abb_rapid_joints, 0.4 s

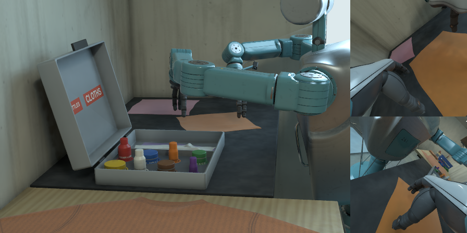R joints 114 60 -95 105 129 -77 -74, 464 -218 43, 0 1 -100, -42 91 1, 88, tips 15 -5 124, 21 98 125, 4 98 125. L joints 114 8 -91 70 90 -55 9, 634 -74 67, 0 0 -100, -57 82 0, 89, tips 15 5 125, 21 -98 125, 4 -98 126. Torso joints 127. Base. Camera -146 1637 540, 41 -88 -25, -91 -42 -3
T_ROB_R: MoveAbsJ [114.0,59.8,-94.9,105.4,128.6,-77.1,-73.6], vmax, fine, tool0;
T_ROB_R: g_MoveTo 88.0;
T_ROB_R: Set_thumb [15.1,-4.8,124.3];
T_ROB_R: Set_index [21.1,98.1,125.5];
T_ROB_R: Set_middle [4.1,98.4,125.4];
T_ROB_L: MoveAbsJ [113.7,7.6,-90.8,70.0,89.8,-55.4,8.9], vmax, fine, tool0;
T_ROB_L: g_MoveTo 88.5;
T_ROB_L: Set_thumb [14.8,5.2,124.7];
T_ROB_L: Set_index [21.2,-98.3,125.0];
T_ROB_L: Set_middle [3.9,-98.4,125.7];
Set_torso [127.4];
Set_base [0.0,0.0,0.0];

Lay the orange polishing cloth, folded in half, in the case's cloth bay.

T_ROB_R: MoveAbsJ [112.2,58.2,-94.0,101.7,129.0,-84.6,-84.2], vmax, fine, tool0;
T_ROB_R: Set_thumb [15.2,-4.6,125.1];
T_ROB_R: Set_index [21.1,97.5,125.4];
T_ROB_R: Set_middle [4.5,98.3,126.0];
T_ROB_L: MoveAbsJ [111.1,2.0,-92.5,66.1,86.0,-53.0,13.1], vmax, fine, tool0;
T_ROB_L: g_MoveTo 88.4;
T_ROB_L: Set_thumb [14.9,5.1,124.8];
T_ROB_L: Set_index [21.1,-98.3,125.9];
T_ROB_L: Set_middle [4.0,-98.6,125.7];
Set_base [0.0,0.1,0.0];
